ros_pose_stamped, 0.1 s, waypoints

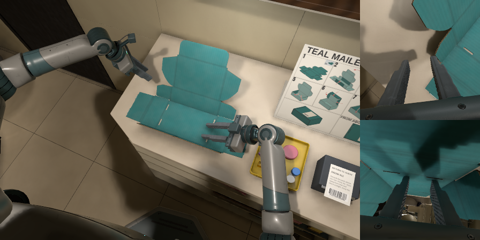R 541 -113 19, 12 83 -55, -99 14 0, 40. L 701 183 100, 25 -35 -90, -77 -63 3, 40. Base. Camera 145 -192 934, 41 19 -89, 27 -96 -9
right_pose: {position: {x: 0.5407, y: -0.1131, z: 0.0191}, orientation: {x: -0.578, y: 0.663, z: 0.312, w: 0.360}}
right_gripper: {position: 0.0402}
left_pose: {position: {x: 0.7010, y: 0.1828, z: 0.1005}, orientation: {x: 0.883, y: -0.416, z: 0.192, w: 0.106}}
left_gripper: {position: 0.0397}
base: {forward: 0.0000, left: 0.0000, turn_left: 0.000}

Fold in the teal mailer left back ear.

right_pose: {position: {x: 0.5390, y: -0.1135, z: 0.0052}, orientation: {x: -0.584, y: 0.669, z: 0.302, w: 0.348}}
left_pose: {position: {x: 0.7016, y: 0.1809, z: 0.0985}, orientation: {x: 0.883, y: -0.416, z: 0.191, w: 0.107}}
left_gripper: {position: 0.0000}
base: {forward: 0.0000, left: -0.0003, turn_left: 0.000}
